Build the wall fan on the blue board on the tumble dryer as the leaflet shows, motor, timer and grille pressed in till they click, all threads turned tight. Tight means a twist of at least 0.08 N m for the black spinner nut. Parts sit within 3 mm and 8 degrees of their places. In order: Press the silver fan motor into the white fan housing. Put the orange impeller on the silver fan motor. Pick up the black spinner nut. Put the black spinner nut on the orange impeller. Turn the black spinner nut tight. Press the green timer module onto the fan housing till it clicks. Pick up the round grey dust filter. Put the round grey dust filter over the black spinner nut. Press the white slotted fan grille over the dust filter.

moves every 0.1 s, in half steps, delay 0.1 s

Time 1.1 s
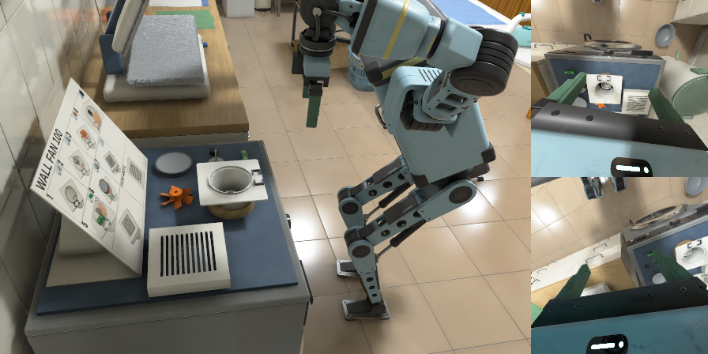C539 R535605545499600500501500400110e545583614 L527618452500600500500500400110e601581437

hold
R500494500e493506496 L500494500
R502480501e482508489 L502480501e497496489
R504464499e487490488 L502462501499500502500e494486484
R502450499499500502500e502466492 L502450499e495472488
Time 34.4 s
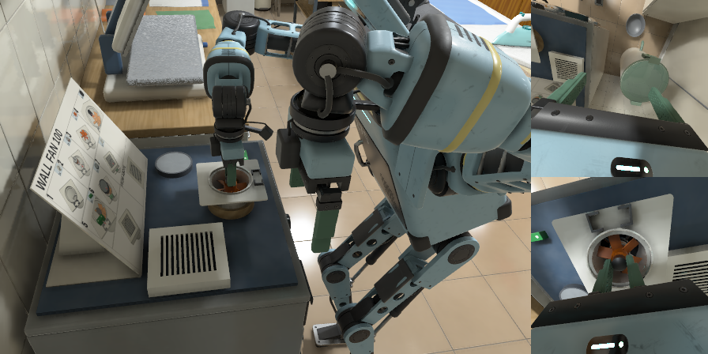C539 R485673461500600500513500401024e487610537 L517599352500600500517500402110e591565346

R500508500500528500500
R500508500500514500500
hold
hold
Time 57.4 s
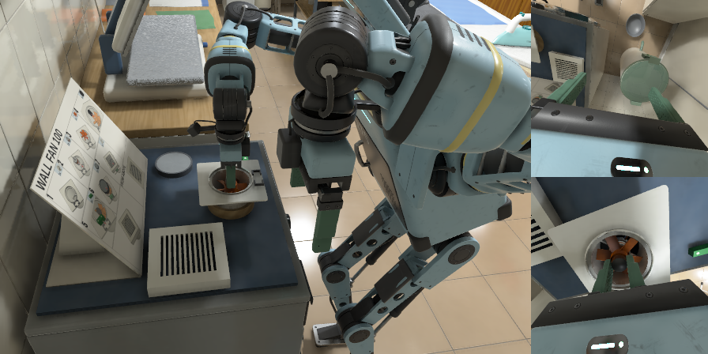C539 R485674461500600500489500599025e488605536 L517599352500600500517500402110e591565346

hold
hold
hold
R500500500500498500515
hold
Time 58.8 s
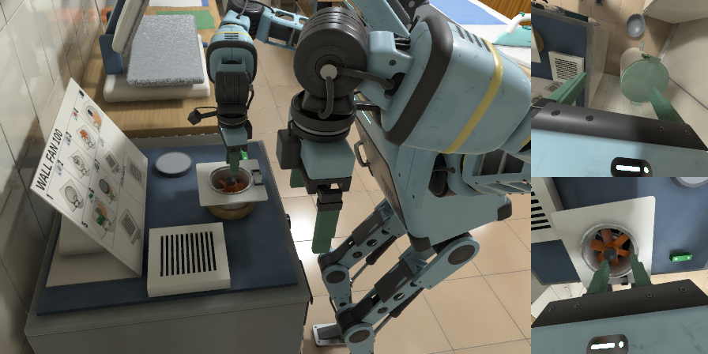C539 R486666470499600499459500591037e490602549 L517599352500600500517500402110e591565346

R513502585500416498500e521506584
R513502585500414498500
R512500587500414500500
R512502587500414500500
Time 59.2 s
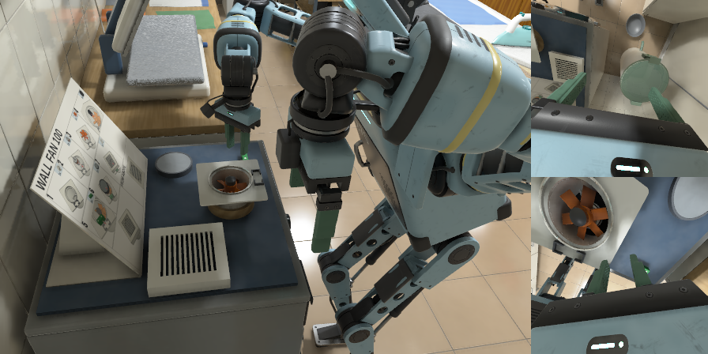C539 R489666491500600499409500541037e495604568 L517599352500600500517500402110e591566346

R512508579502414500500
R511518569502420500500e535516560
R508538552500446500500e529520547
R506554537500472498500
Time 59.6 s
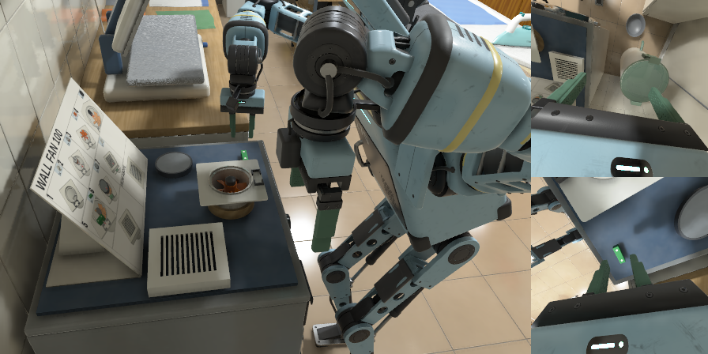C539 R491669505499600500400499490037e503608582 L517599352500600500517500402110e591565346

R503554519500488498500
R501542506500496500500
R500524500
hold
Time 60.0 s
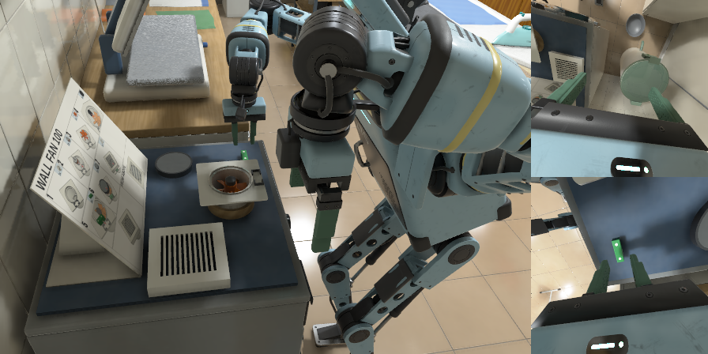C539 R491679509500600500402500481037e503613584 L517599352500600500517500402110e591566346

R500500500
hold
R500504500
R500516498
R501528496
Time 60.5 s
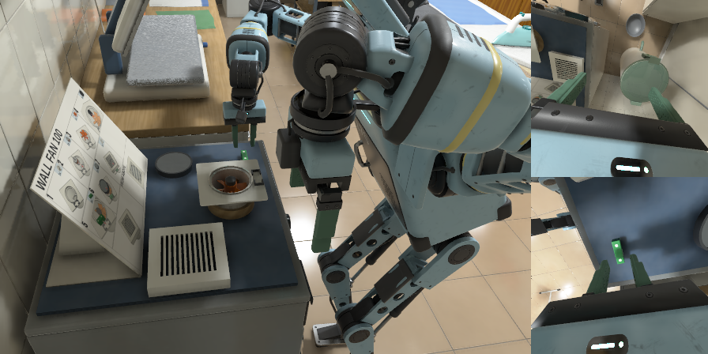C539 R492681509500600500402500482037e503614584 L517599352500600500517500402110e591566346

R500534498500502500500
R500532498
R502530500
R502524500
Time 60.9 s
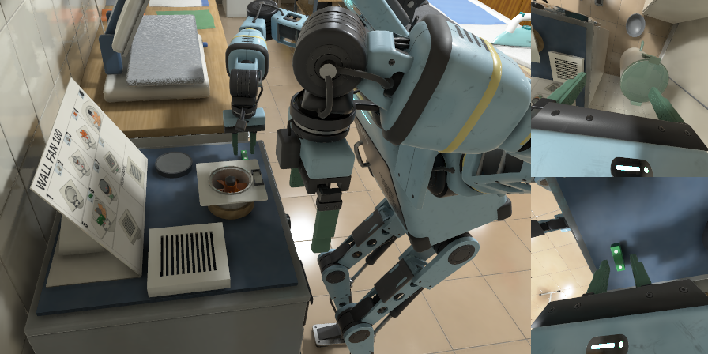C539 R492688508500600500402500483037e502618583 L517599352500600500517500402110e591566346

R500514500
R500504500500500500463
hold
hold
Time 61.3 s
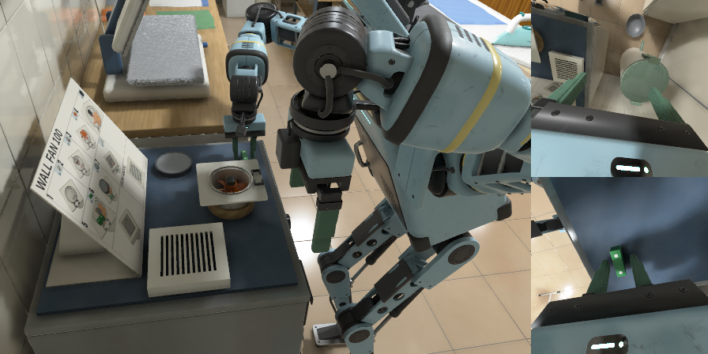C539 R492690508500600500402500483018e502619583 L517599352500600500517500402110e591566346

hold
hold
hold
R498496500
R498480500e500482498
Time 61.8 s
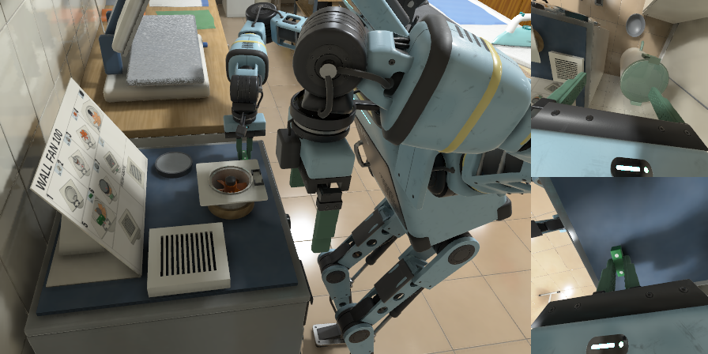C539 R492689508500600500402500483015e502619583 L517599352500600500517500402110e591566346

R500458498
R503434494
R502420488
R506416464
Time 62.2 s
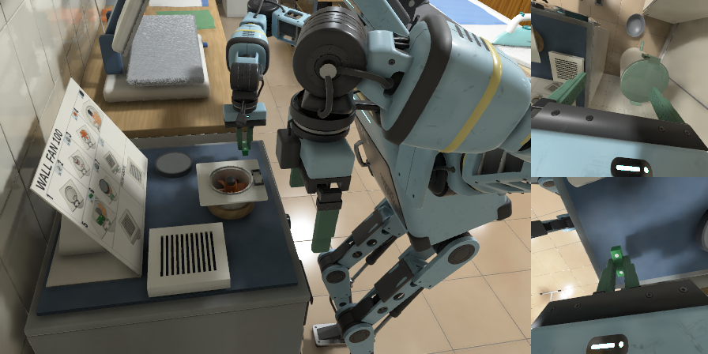C539 R492674506500600499402500483015e503612583 L517599353500600500517500402110e591565346

R512428439
R517454418502498500500e460460425
R522478402
R523492396
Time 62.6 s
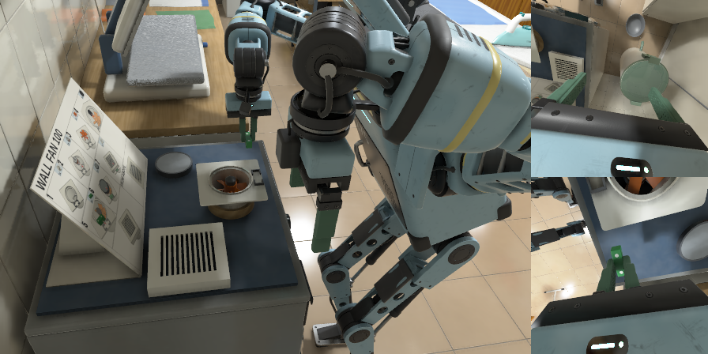C539 R496665490500600501402500482015e494604566 L517599352500600500517500402110e591565346

R523498398498500500500
R521502408
R519502420e485492419
R514502439
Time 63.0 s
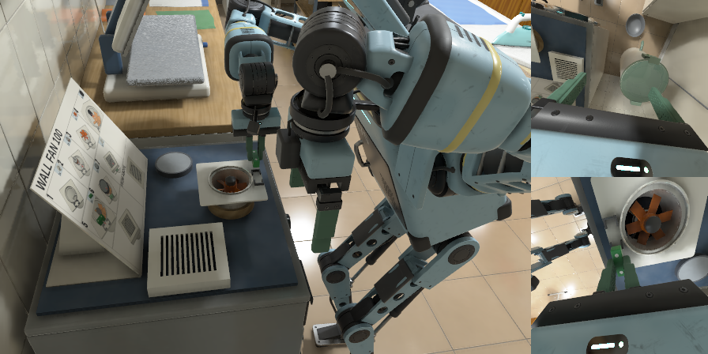C539 R500665470500600501402500482015e489603545 L517599352500600500517500402110e591565346

R509500459
R503502482
R499498496
hold
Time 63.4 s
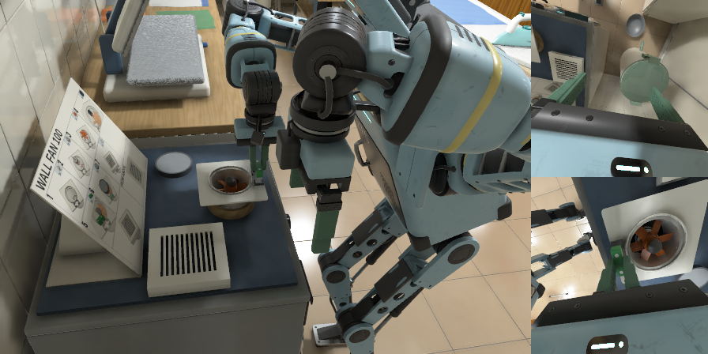C539 R501665465500600500402500482015e488603540 L517599352500600500517500402110e591565346

hold
R500502500
R500506500
R500508502500498500500
R500510502
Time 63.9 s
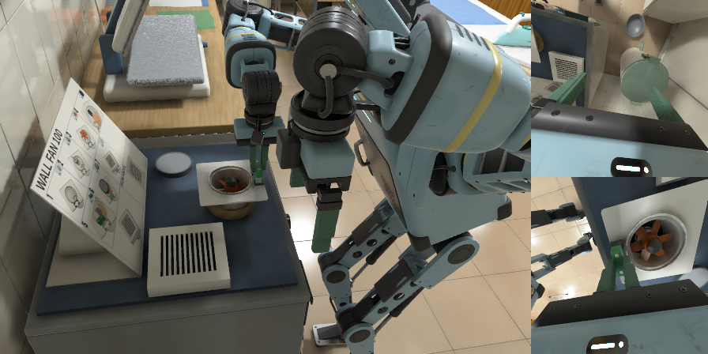C539 R501666465500600500402500481015e488603540 L517599352500600500517500402110e591565346

R498510502
R498510500
R500510500
R500510500
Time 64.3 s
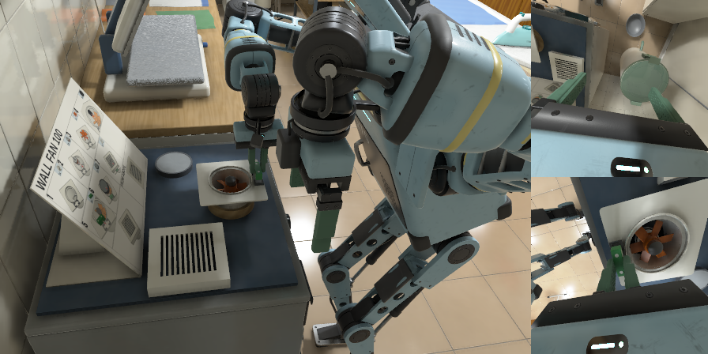C539 R501668465500600500402500481015e488604540 L517599352500600500517500402110e591565346

R500510500
R500510500
R500512500
R500512500
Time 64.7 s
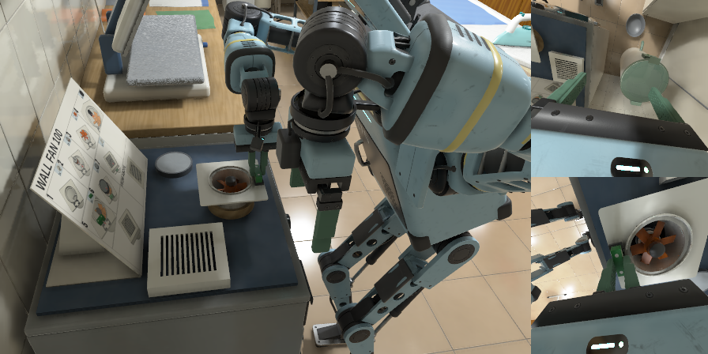C539 R501670465500600500402500481015e488606540 L517599352500600500517500402110e591565346

R500512500
R500516502
R500518502
R498500500
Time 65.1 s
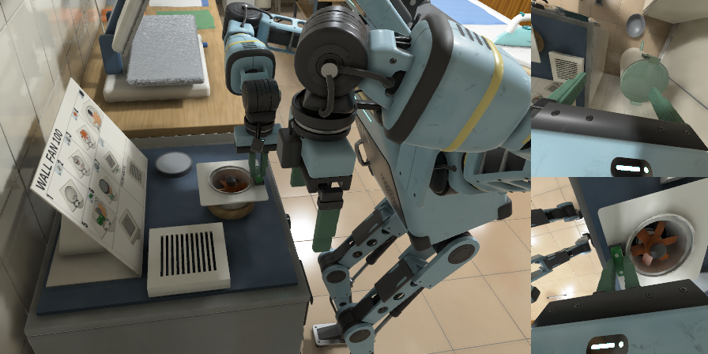C539 R501671465500600500402500481015e488606540 L518599352500600500517500402110e591565346

hold
hold
hold
hold
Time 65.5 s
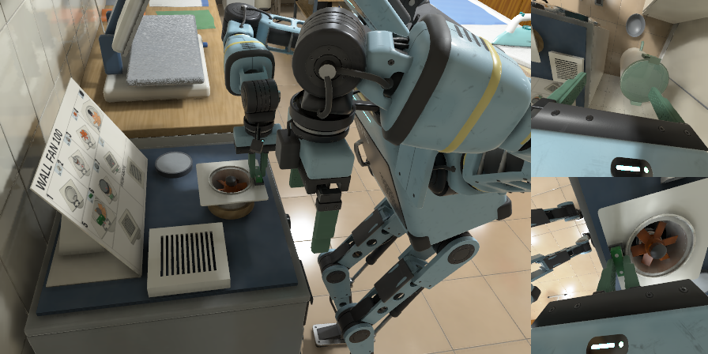C539 R501671465500600500402500481015e488606540 L517599352500600500517500402110e591565346

hold
R500500500500500500515
hold
hold
hold
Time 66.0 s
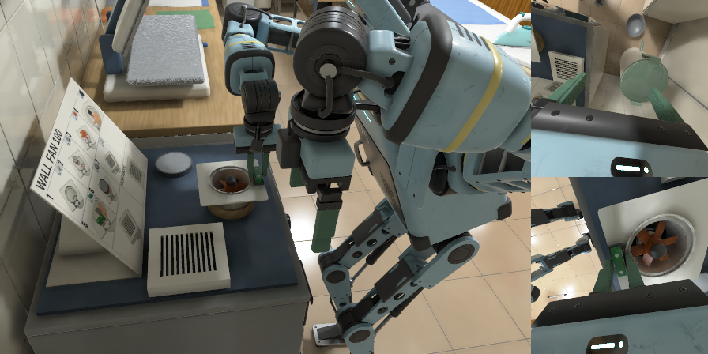C539 R501671465500600500402500481030e488606540 L517599352500600500517500402110e591565346

R500496502
R498478502
R489460506500504500540
R456466521500530500540
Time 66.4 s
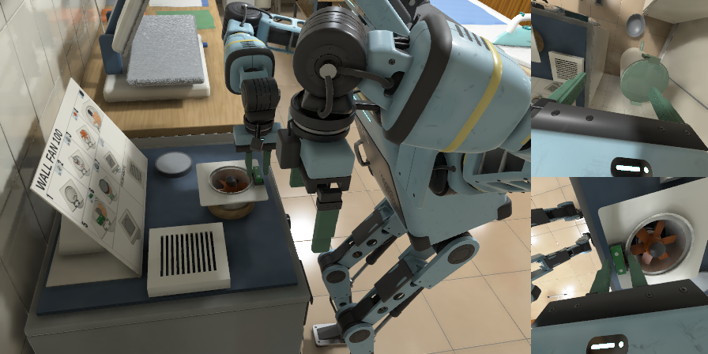C539 R500666465500600500402500482032e488604541 L517599352500600500517500402110e591565346

R425482540500560500540
R404496553502576500540
R396502556502580500540e509498544
R394506556500582500534e510498540
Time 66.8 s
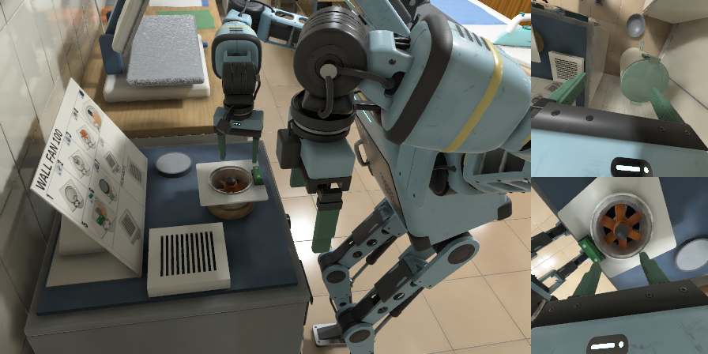C539 R484664474500600500404500526083e490603551 L517599353500600500517500402110e591565346

R396506556500582502500
R395506558502580502500
R396508556502580500500
R400512553502582500500
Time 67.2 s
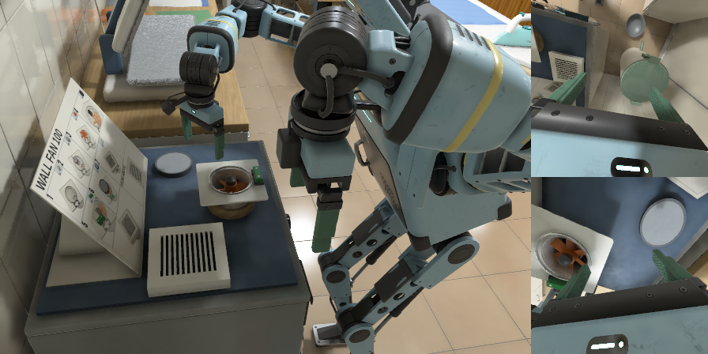C539 R457665488500600500444500583110e491605557 L517599352500600500517500402110e591565346

R409520548502576502500
R433540536500552502500
R460558522500526502500
R480558509502510502500
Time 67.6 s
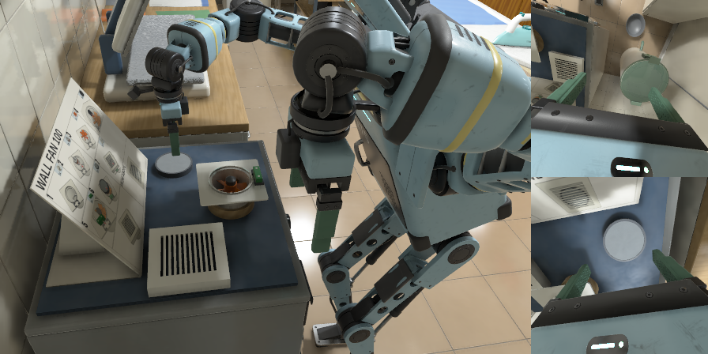C539 R443671496500600499480501598110e490610556 L517599352500600500517500402110e591565346

R494544501
R500524498500500500500
hold
hold
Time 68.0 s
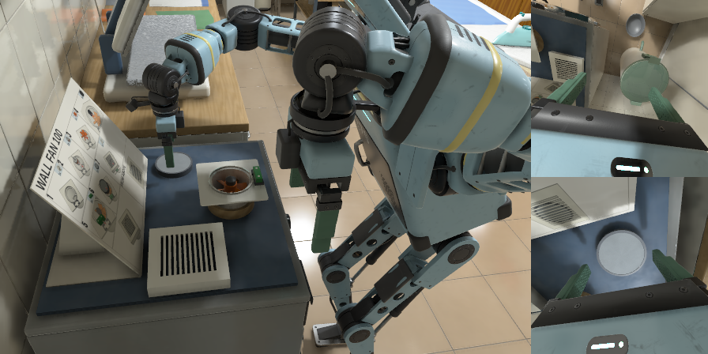C539 R441679496500600500483500599110e489613555 L517599352500600500517500402110e591565346

hold
R503514505
R505528507
R505536507
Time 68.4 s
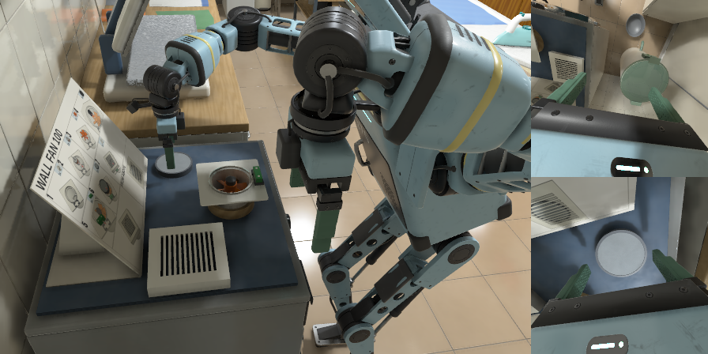C539 R442683497500600500483500599110e490614556 L517599352500600500517500402110e591565346

R503532505e501508504
R504530503e502506502
R502524500
R500514500
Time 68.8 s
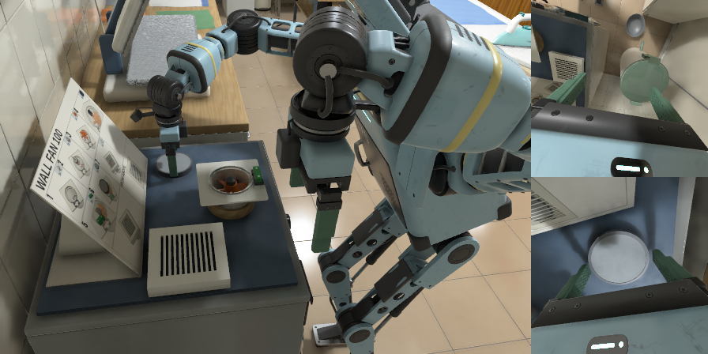C539 R443689498500600500483500599110e489617556 L517599352500600500517500402110e591565346

R500506500500500500460
R500500500500500500460
R500498500500500500460
R500498502500500500490
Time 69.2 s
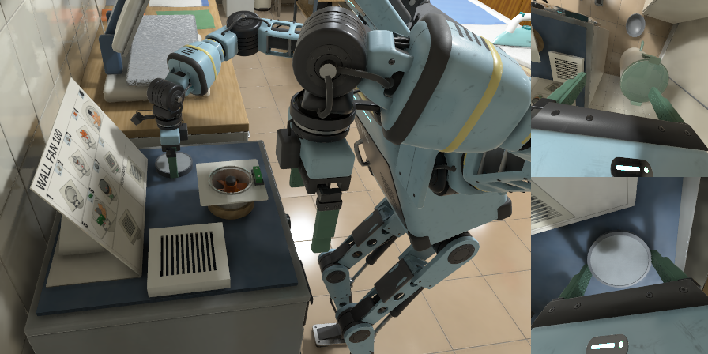C539 R443689498500600500483500599101e489617556 L517599352500600500517500402110e591565346

R500496500500498500490
R500478500500496500490
R500452498500494500500
R503420496500488500500
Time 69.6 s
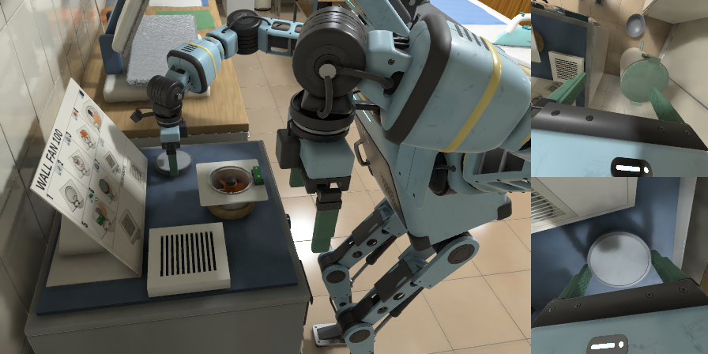C539 R443684498500600500480500598101e490615556 L517599352500600500517500402110e591565346

R512402490500484500500
R535404469500478500500
R559424447500472500500
R578456430500472500500
